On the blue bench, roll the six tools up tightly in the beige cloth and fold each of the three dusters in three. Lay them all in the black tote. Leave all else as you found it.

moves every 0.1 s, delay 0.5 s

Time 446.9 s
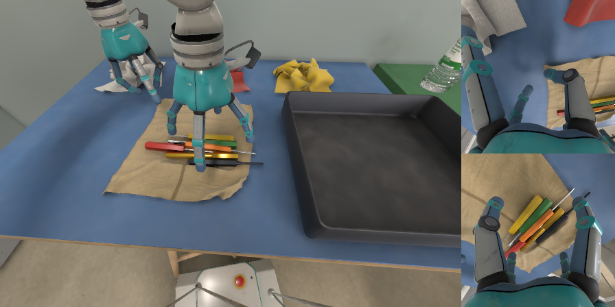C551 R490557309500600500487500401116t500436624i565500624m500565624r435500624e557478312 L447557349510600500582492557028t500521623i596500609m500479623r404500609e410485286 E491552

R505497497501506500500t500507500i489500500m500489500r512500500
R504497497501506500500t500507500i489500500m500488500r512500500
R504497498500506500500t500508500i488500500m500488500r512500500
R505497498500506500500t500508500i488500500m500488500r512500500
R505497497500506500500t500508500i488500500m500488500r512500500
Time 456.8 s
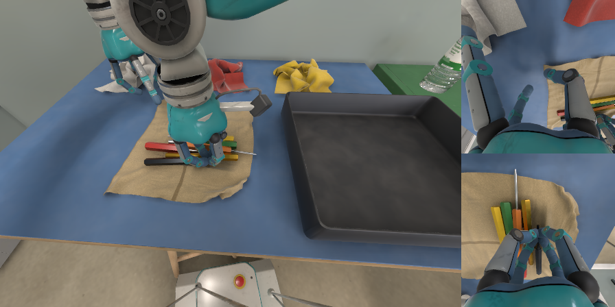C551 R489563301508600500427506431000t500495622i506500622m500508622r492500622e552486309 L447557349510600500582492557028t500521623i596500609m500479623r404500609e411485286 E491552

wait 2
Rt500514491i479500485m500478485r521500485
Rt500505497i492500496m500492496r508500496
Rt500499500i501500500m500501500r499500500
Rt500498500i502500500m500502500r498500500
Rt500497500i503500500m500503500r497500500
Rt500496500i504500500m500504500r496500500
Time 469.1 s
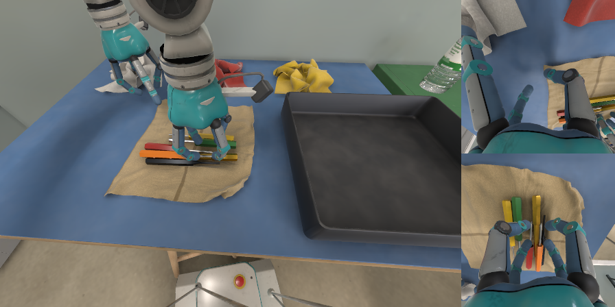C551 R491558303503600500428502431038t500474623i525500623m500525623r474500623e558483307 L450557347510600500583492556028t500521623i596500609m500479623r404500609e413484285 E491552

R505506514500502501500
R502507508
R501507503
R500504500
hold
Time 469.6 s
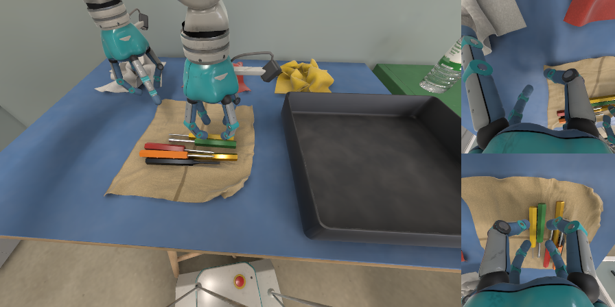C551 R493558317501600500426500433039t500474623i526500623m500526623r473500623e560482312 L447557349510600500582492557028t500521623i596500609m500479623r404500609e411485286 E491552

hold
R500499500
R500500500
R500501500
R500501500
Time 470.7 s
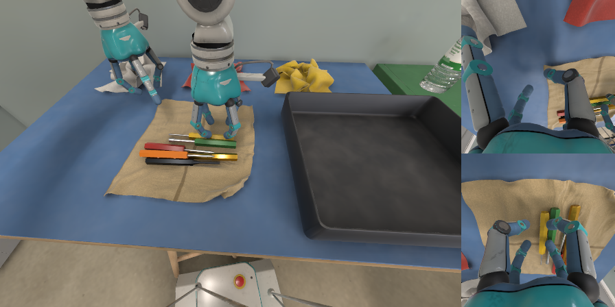C551 R493563320500600500425500434039t500474623i526500623m500526623r473500623e560484311 L447557349510600500582492557028t500521623i596500609m500479623r404500609e411485286 E491552

R500501501
R501502501
R501503501m500501501
R501503502i501500501
hold
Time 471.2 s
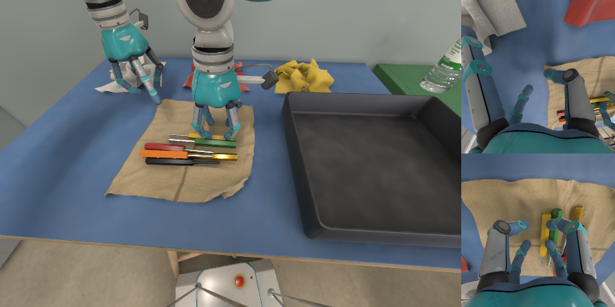C551 R493564320500600500425500433039t500474623i526500623m500526623r473500623e560485311 L447557349510600500582492557028t500521623i596500609m500479623r404500609e411485286 E491552

R501504501m500502501
hold
hold
hold
R501501499i502500502m500503502
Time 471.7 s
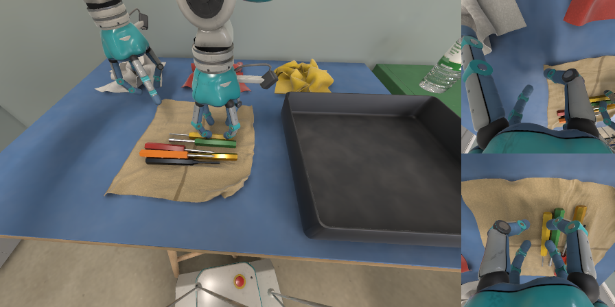C551 R496563319500600499425500434039t500474623i526500623m500526623r473500623e562485308 L450556347510600500583492556028t500521623i596500609m500479623r404500609e413484285 E491552

R501498499i503500502
R501494499
R501490499m500503501
R499487499i500500499m500500499
R499488500i499500499m500499499
R500491500
R501493499m500499500
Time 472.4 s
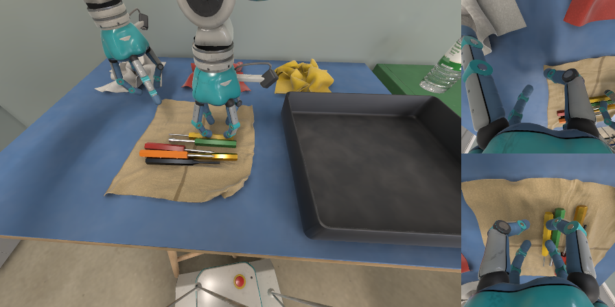C551 R496563319500600499425500434040t500474623i527500624m500527624r473500623e562484308 L450557347510600500583492555028t500521623i596500609m500479623r404500609e413484285 E491552

hold
R500498499
hold
hold
R499499498t500492500i507500500m500508500r492500500
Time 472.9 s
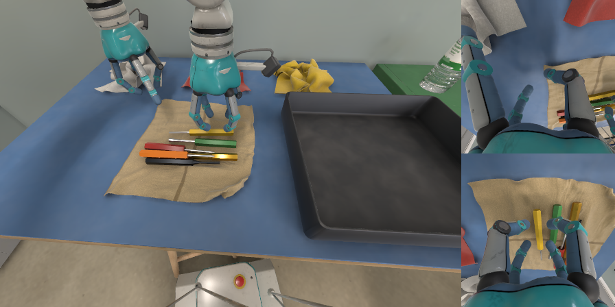C551 R496558319500600500424500434041t500474623i527500623m500528623r473500623e563482308 L450556347510600500583492555028t500521623i596500609m500479623r404500609e413484285 E491552

R499499497t500483500i516500500m500516500r484500500
R499498496t500477500i523500500m500523500r476500500
R499498496t500474500i527500500m500527500r473500500
R499498496t500473499i528500499m500528499r472500499
R498499495t500479500i525500499m500525499r475500499
R498499495t500488500r484500499
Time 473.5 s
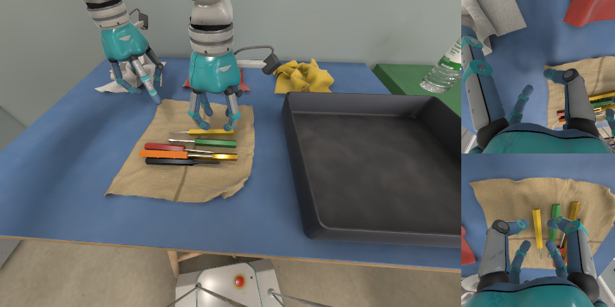C551 R493558321500600500425500434054t500466624i533500624m500533624r467500623e560482311 L447557349510600500582492557028t500521623i596500609m500479623r404500609e411485286 E491552

R499499495t500493499
R499498495
R499498495
R498498495t500499500
R498499495
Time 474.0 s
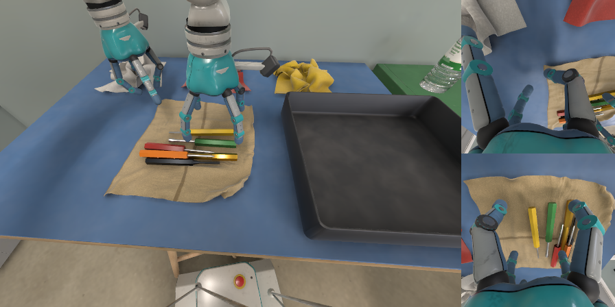C551 R492558319500600500425500434126t500430624i572500623m500572623r428500623e560482311 L447557349510600500582492557028t500521623i596500609m500479623r404500609e411485286 E491552

R499499495
R499499495
R498498495
R498498495
R498498495
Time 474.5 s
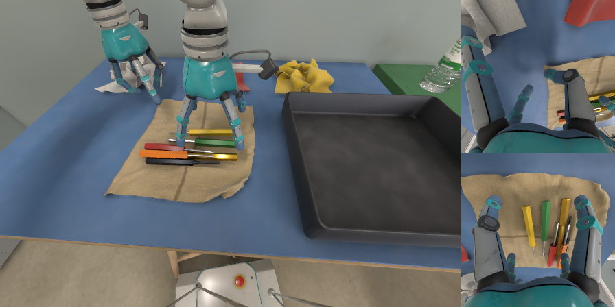C551 R491558317500600500425500434126t500427623i573500623m500573623r427500623e559483311 L447557349510600500582492557028t500521623i596500609m500479623r404500609e411485286 E491552

R499499495
R499499495
R499499495
R498498495
R498498495
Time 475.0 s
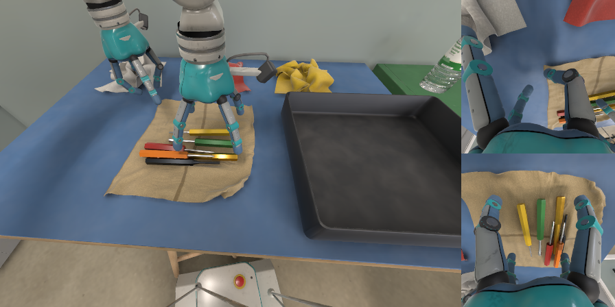C551 R490558314500600500425500434126t500427623i573500623m500573623r427500623e558483311 L447557349510600500582492557028t500521623i596500609m500479623r404500609e411485286 E491552

R499498496
R499499496
R499499495
R498499495
R498498496
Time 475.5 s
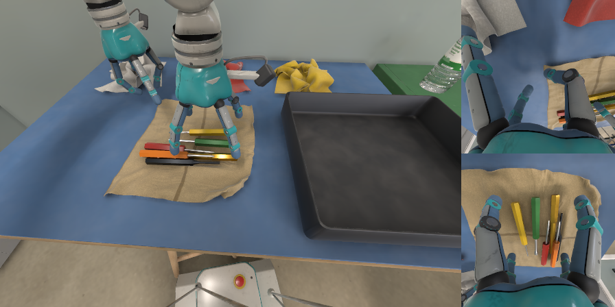C551 R489558312500600500425500434126t500427623i573500623m500573623r427500623e557483311 L447557349510600500582492557028t500521623i596500609m500479623r404500609e411485286 E491552

R499498496
R499498496
hold
hold
R500499499
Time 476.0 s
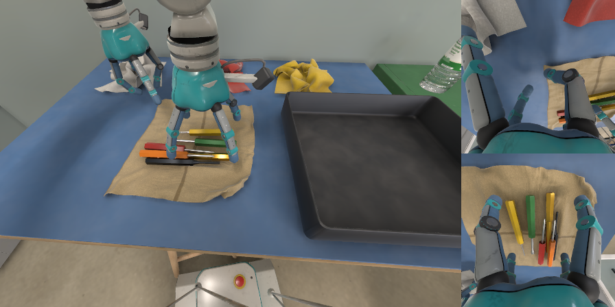C551 R488558310500600500425500434126t500427623i573500623m500573623r427500623e557483311 L447557349510600500582492557028t500521623i596500609m500479623r404500609e411485286 E491552

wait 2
R500501499
R500504499
R500506499
R500508499
R500509499
R500507499
